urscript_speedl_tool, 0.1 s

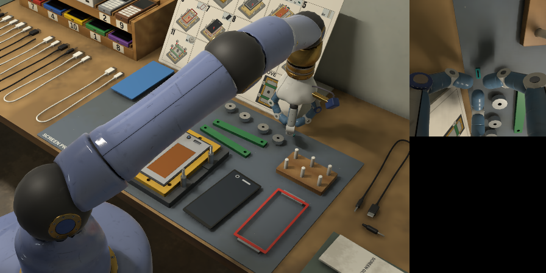R 214 844 1024, 0 100 1, -95 0 -30, 16, tips 0 -16 132, 14 8 133, -14 8 133. Base. Camera 865, 1 65 76, 100 -2 0

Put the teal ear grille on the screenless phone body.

speedl(in_tool([0.017, 0.001, 0.055, 0.03, 0.08, -0.37]), a=5)
rq_move(227)
set_thumb([0.000, 0.000, 0.000])
set_index([0.000, 0.000, 0.000])
set_middle([0.000, 0.000, 0.000])
set_base([0.000, 0.000, 0.00])
